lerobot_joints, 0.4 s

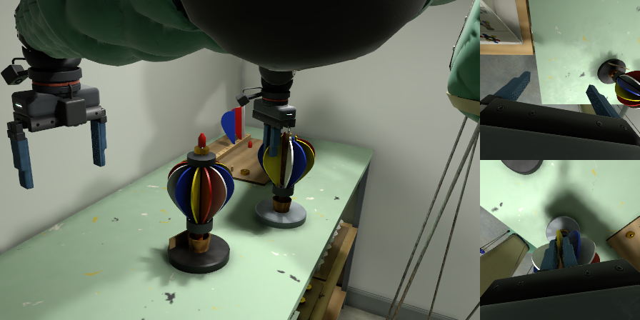R joints 91 13 -123 114 76 -60 34, 538 96 200, 0 0 -100, 95 -32 0, 12. L joints -3 81 -9 112 77 -82 23, 579 621 291, 0 0 -100, 0 -100 0, 110. Torso joints 929. Base. Camera 14 948 547, 55 -76 -35, -80 -60 6
{"right_j1.pos": 91.1, "right_j2.pos": 12.9, "right_j3.pos": -122.8, "right_j4.pos": 114.5, "right_j5.pos": 75.9, "right_j6.pos": -60.2, "right_j7.pos": 34.1, "right_grip.pos": 11, "left_j1.pos": -3.4, "left_j2.pos": 80.6, "left_j3.pos": -8.9, "left_j4.pos": 111.6, "left_j5.pos": 76.5, "left_j6.pos": -82.0, "left_j7.pos": 22.7, "left_grip.pos": 100, "t1.pos": 929.2, "forward.pos": 0.0, "left.pos": 0.0, "turn_left.pos": 0.0}

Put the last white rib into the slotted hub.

{"right_j1.pos": 93.0, "right_j2.pos": 13.7, "right_j3.pos": -121.0, "right_j4.pos": 116.2, "right_j5.pos": 78.0, "right_j6.pos": -61.7, "right_j7.pos": 33.8, "right_grip.pos": 11, "left_j1.pos": -3.4, "left_j2.pos": 80.7, "left_j3.pos": -8.9, "left_j4.pos": 111.6, "left_j5.pos": 76.5, "left_j6.pos": -82.0, "left_j7.pos": 22.8, "left_grip.pos": 100, "t1.pos": 929.3, "forward.pos": 0.0, "left.pos": 0.0, "turn_left.pos": 0.0}
